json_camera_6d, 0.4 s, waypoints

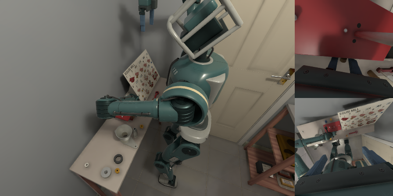R 1 -380 712, 0 72 69, 37 -65 67, 110. L -82 117 1048, 3 53 85, 35 -80 49, 31. Base. Camera 839, 0 -72 -69
{"right": {"position": [0.001, -0.380, 0.712], "rotation": [-0.930, -0.256, 0.264, 0.368, -0.645, 0.670], "gripper": 0.110}, "left": {"position": [-0.082, 0.117, 1.048], "rotation": [-0.934, -0.284, 0.216, 0.355, -0.799, 0.485], "gripper": 0.031}, "base": [0.000, 0.000, 0.000]}

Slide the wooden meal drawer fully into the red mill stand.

{"right": {"position": [0.000, -0.380, 0.712], "rotation": [-0.930, -0.255, 0.265, 0.368, -0.646, 0.669], "gripper": 0.110}, "left": {"position": [-0.080, 0.118, 1.046], "rotation": [-0.934, -0.302, 0.192, 0.357, -0.802, 0.479], "gripper": 0.031}, "base": [0.000, 0.000, 0.000]}
